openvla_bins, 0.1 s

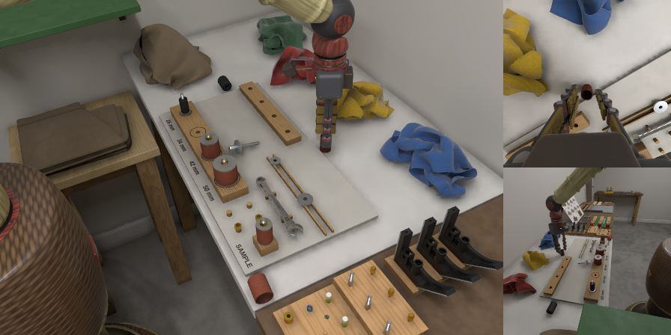R 169 -79 1011, 8 72 69, -9 70 -71, 37. Base. Camera 705, -7 -72 -69

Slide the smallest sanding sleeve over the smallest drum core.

128 131 130 128 128 128 71 128 128 128
